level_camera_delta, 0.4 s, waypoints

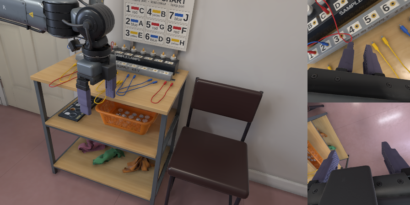R -120 331 528, 0 100 0, -45 0 -89, 94. L -239 430 1200, 28 74 60, 55 39 -74, 24. Base. Camera 564, 5 52 85, 100 -9 0

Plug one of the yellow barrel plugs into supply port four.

R500500500 L516538462505457453524 B500500500
